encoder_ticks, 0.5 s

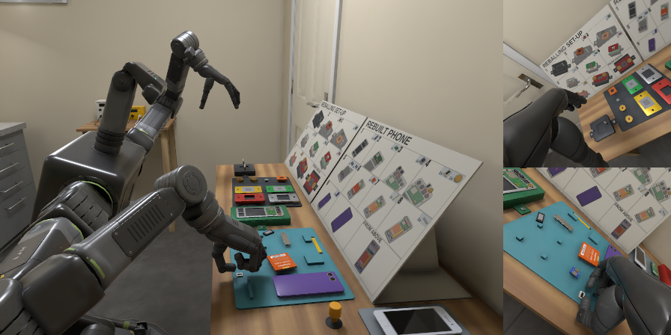R joints 147 85 -104 141 -101 79 -126, 434 -288 15, 0 0 -100, 100 6 0, 6, tips 17 32 106, 18 63 108, 6 43 74, -10 40 66, -22 39 59. L joints 160 62 -76 107 103 -111 48, 419 290 271, 0 0 -100, -100 0 0, 96, tips 15 12 123, 21 -106 124, 4 -106 125, -13 -107 122, -28 -104 102. Torso joints 74. Base. Camera 387 -841 419, 12 94 -31, 99 -13 0
3715,3014,867,3649,900,2943,614,6,17,32,106,18,63,108,6,43,74,-10,40,66,-22,39,59,3869,2748,1178,3261,3223,782,2597,96,15,12,123,21,-106,124,4,-106,125,-13,-107,122,-28,-104,102,74,0,0,2048

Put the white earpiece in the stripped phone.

3703,3022,861,3656,886,2931,610,7,17,31,106,18,62,108,6,44,74,-10,40,66,-21,39,59,3869,2748,1178,3261,3223,782,2597,96,15,12,123,21,-106,124,4,-106,125,-13,-107,122,-28,-104,102,74,0,0,2048
